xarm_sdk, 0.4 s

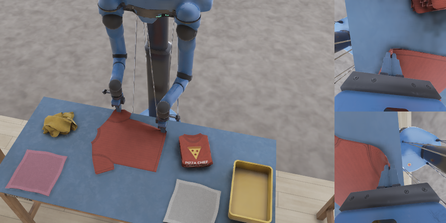R 292 -163 63, 1 0 -100, -100 -1 -1, 3. L 368 155 37, -1 0 -100, 100 1 -1, 4. Base. Camera 1566 435 1691, -63 -14 -77, -23 97 1
right.set_servo_cartesian([292.2, -162.6, 62.7, -179.6, 0.1, -89.7])
right.set_gripper_position(31)
left.set_servo_cartesian([367.7, 154.9, 37.2, -179.3, -0.1, 90.5])
left.set_gripper_position(33)
base.move(0.0, 0.0, 0.0)

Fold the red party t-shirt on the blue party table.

right.set_servo_cartesian([333.1, -162.1, 96.8, -177.6, 0.1, -89.7])
right.set_gripper_position(19)
left.set_servo_cartesian([376.4, 155.7, 46.7, -176.8, 0.2, 90.5])
left.set_gripper_position(28)
